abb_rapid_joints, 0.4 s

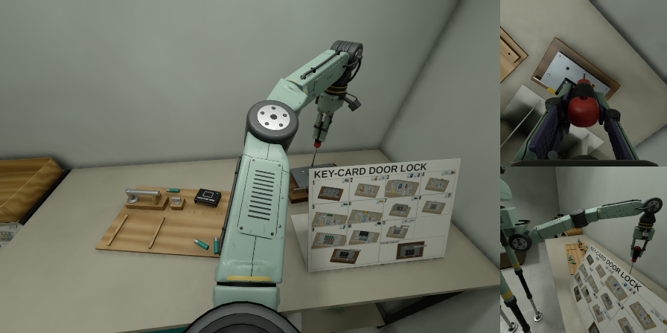R joints 7 110 96 42 -108 -100 -91, 809 -328 983, 0 0 -100, 65 -76 0, 30. Torso joints 618. Base. Camera 239 -9 1355, 74 -8 -66, -10 -99 0
MoveAbsJ [7.5,109.6,96.1,42.3,-107.7,-100.5,-91.2], vmax, fine, tool0;
g_MoveTo 30.4;
Set_torso [617.9];
Set_base [0.0,0.0,0.0];

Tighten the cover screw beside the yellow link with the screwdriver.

MoveAbsJ [6.4,108.9,94.1,43.7,-106.0,-100.8,-34.8], vmax, fine, tool0;
g_MoveTo 21.2;
Set_base [0.0,0.2,0.0];
